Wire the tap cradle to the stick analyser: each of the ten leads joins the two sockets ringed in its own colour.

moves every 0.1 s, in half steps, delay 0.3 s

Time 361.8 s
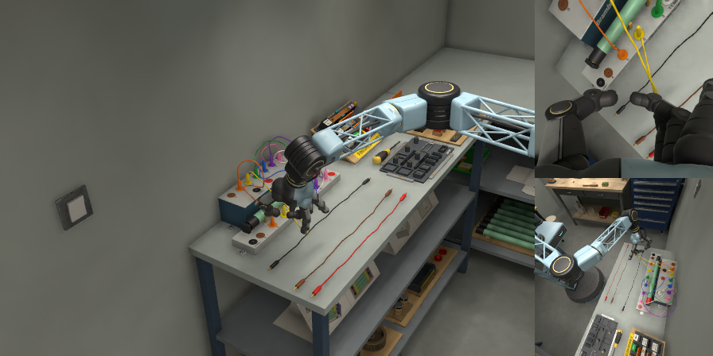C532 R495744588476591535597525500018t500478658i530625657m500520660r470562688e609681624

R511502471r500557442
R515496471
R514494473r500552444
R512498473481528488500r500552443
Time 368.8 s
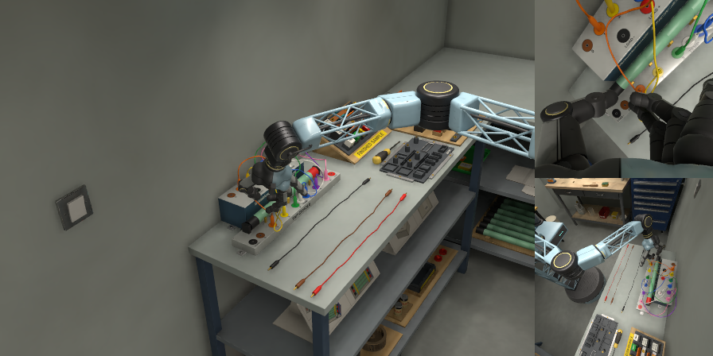C532 R479741610474589537597525507017t500479658i530625657m500520660r470519681e607679622

R496478498
R498488498
hold
hold
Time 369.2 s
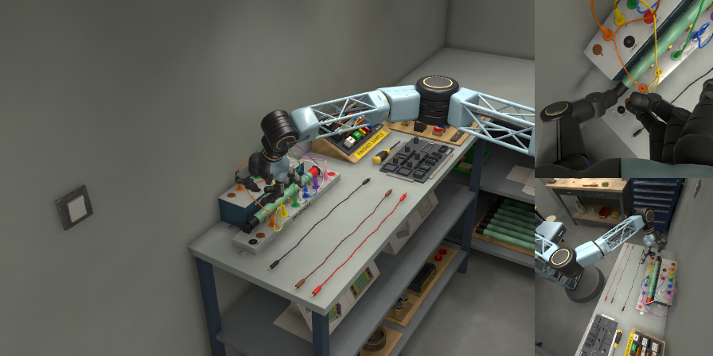C532 R478734610474589537597525507017t500479658i530625657m500520660r470515678e605674621

hold
R505482486494504497500t500496504m500497499r500541507
R513466467486508495500t500488509i500495504m500488494r500605483
R528468434477516492500t500481506i500500501m500501500r500601475e491496491
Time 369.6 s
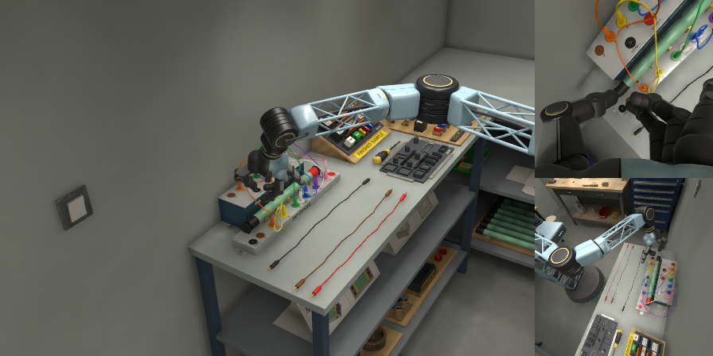C532 R477732610474589537597525507017t500479658i530625657m500520660r470515678e605673621

R543490407471524489500t500487498m500504502e491514491
R548512392469532489500t500496493r500523484e485534489
R550522390469536489500t500503494e485538489
R550532390471538489500t500507499m500501500
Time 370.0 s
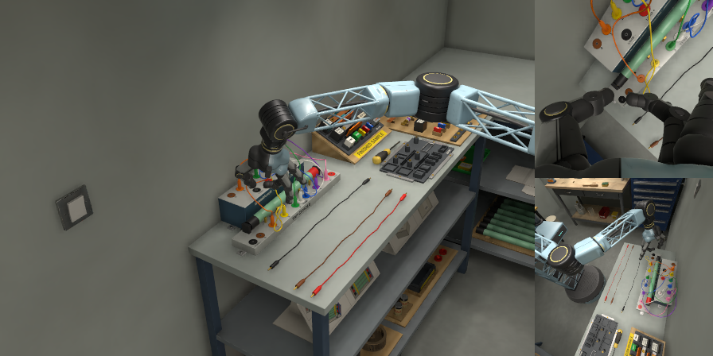C532 R480727603479593530597523499021t500469665i530622659m500513657r470602673e604672620

R550540392475540490500t500507500
R548542392477542490500t500506501e491522491
R550546394481542490500t500507500e491514491
R550548396483544490500
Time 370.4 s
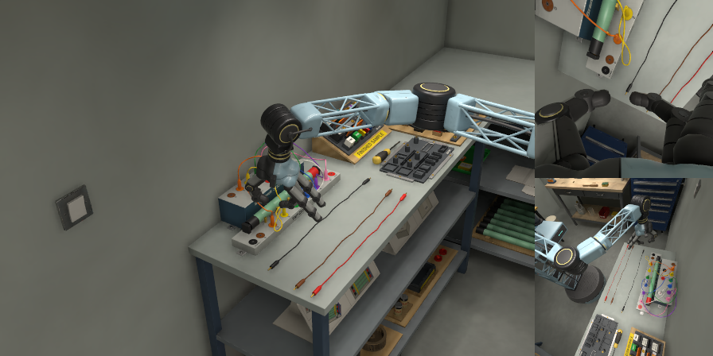C532 R490731581490599513595513472027t500468657i530624657m500519660r470625657e602679618

R550554396485546491500t500502499m500497499
R547562400487546491500t500507496i500495504m500487494r500497503
R545564404489544491500t500501500i500501500m500501500r500499500e490556483
R537558423493536491500t500501501m500504502e491554483
